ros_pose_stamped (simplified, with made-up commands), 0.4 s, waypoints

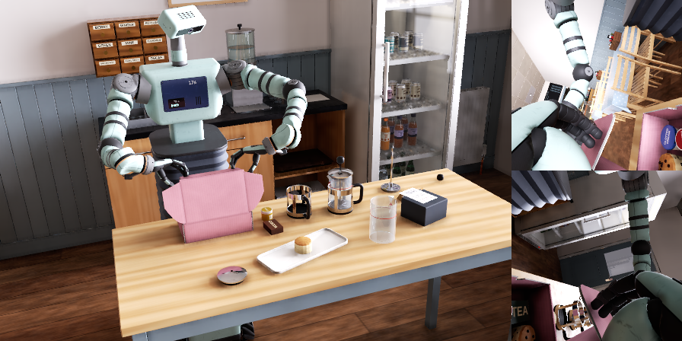R 522 -110 217, 18 57 -80, -57 73 39, 44, tips 14 14 105, 17 71 105, 4 71 105. L 519 113 217, 20 -56 -81, 55 75 -38, 43, tips 14 -15 104, 17 -71 105, 3 -71 105. Base. Camera 2155 -265 897, -90 23 -38, 27 96 -6
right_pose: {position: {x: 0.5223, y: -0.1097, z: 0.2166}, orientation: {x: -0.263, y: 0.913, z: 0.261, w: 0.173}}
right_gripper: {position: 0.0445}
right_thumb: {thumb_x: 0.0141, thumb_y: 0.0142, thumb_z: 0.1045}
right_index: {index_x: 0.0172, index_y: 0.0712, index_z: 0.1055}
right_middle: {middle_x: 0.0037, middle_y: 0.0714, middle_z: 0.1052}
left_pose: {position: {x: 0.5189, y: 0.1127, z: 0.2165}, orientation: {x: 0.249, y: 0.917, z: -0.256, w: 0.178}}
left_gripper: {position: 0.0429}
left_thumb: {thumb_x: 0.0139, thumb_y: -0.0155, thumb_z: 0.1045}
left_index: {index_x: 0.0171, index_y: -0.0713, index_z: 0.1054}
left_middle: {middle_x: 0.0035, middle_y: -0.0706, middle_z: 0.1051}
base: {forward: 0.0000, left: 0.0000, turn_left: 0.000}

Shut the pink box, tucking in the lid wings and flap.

right_pose: {position: {x: 0.5178, y: -0.1107, z: 0.2144}, orientation: {x: -0.266, y: 0.941, z: 0.119, w: 0.170}}
right_gripper: {position: 0.0379}
right_thumb: {thumb_x: 0.0131, thumb_y: 0.0151, thumb_z: 0.1045}
right_index: {index_x: 0.0180, index_y: 0.0657, index_z: 0.1056}
right_middle: {middle_x: 0.0037, middle_y: 0.0674, middle_z: 0.1053}
left_pose: {position: {x: 0.5144, y: 0.1142, z: 0.2151}, orientation: {x: 0.251, y: 0.946, z: -0.114, w: 0.173}}
left_gripper: {position: 0.0373}
left_thumb: {thumb_x: 0.0131, thumb_y: -0.0153, thumb_z: 0.1040}
left_index: {index_x: 0.0175, index_y: -0.0653, index_z: 0.1049}
left_middle: {middle_x: 0.0035, middle_y: -0.0665, middle_z: 0.1046}
base: {forward: -0.0001, left: 0.0000, turn_left: 0.000}
